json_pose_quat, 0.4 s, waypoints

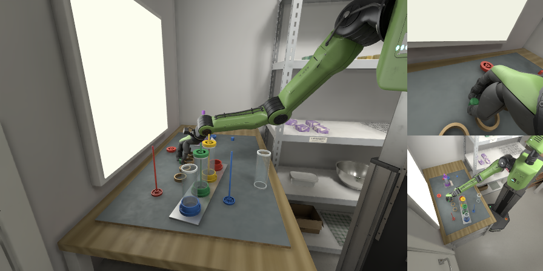R 529 -516 28, 28 7 -96, 24 -97 0, 12, tips 16 33 124, 24 58 126, 6 62 125, -10 40 60. Base. Camera 632 269 412, -25 -92 -32, -97 26 0
{"arm": {"position": [0.529, -0.516, 0.028], "rotation": [0.018, -0.982, -0.119, -0.147], "gripper": 0.012, "thumb": [0.016, 0.033, 0.124], "index": [0.024, 0.058, 0.126], "middle": [0.006, 0.062, 0.125], "ring": [-0.010, 0.040, 0.060]}, "base": [0.000, 0.000, 0.000]}

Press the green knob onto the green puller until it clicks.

{"arm": {"position": [0.528, -0.493, 0.080], "rotation": [0.011, -0.984, -0.102, -0.147], "gripper": 0.000, "thumb": [0.017, 0.048, 0.119], "index": [0.023, 0.052, 0.123], "middle": [0.005, 0.054, 0.122], "ring": [-0.010, 0.041, 0.057]}}
